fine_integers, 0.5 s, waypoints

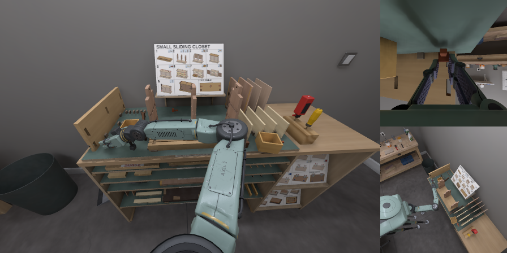R 726 388 60, 23 86 -46, -97 26 0, 21. Base. Camera 243 -5 509, 80 -4 -60, -6 -100 0
72617,38772,6018,-13131,17079,7920,2083,0,0,0

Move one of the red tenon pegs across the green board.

72374,38321,5451,-13377,17254,7949,0,28,26,0
